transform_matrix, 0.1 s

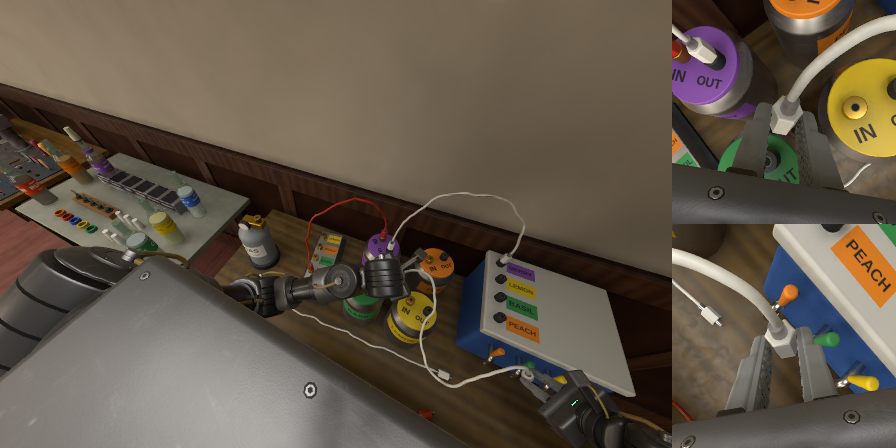R 379 -342 980, 49 27 -83, 82 -47 33, 21. L 461 20 1021, 56 -13 -82, -62 -72 -31, 21. Base. Camera 118 36 1611, 56 30 -77, 47 -88 0
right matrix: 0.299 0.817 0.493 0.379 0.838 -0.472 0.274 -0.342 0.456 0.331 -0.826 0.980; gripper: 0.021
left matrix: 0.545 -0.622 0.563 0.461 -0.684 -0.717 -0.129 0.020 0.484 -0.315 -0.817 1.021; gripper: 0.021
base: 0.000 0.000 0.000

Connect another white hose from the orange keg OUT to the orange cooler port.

right matrix: 0.327 0.799 0.504 0.404 0.772 -0.534 0.346 -0.334 0.546 0.276 -0.791 1.002; gripper: 0.000
left matrix: 0.547 -0.584 0.600 0.507 -0.614 -0.767 -0.187 -0.016 0.569 -0.266 -0.778 1.032; gripper: 0.000
